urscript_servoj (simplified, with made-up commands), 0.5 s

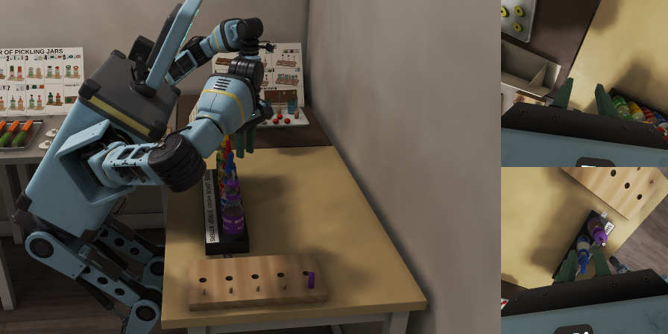R joints 150 46 -81 106 -63 111 -76, 445 -226 278, -1 0 -100, -62 -79 0, 29. L joints 149 62 -83 105 111 -114 69, 449 339 260, 0 -1 -100, 34 -94 1, 42. Torso joints 296. Base. Camera 466 -1449 861, -1 89 -46, 100 1 1
right: servoj([2.6127, 0.8101, -1.4079, 1.8457, -1.1045, 1.9380, -1.3243])
right: rq_move(187)
left: servoj([2.6085, 1.0770, -1.4542, 1.8410, 1.9373, -1.9847, 1.2043])
left: rq_move(158)
set_torso([0.296])
set_base([0.000, 0.000, 0.0000])

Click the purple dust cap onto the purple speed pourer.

right: servoj([2.5402, 0.9419, -1.5379, 1.6878, -1.2969, 1.8813, -1.6823])
left: servoj([2.6072, 1.0770, -1.4550, 1.8410, 1.9364, -1.9837, 1.2039])
set_base([0.000, 0.000, 0.0001])
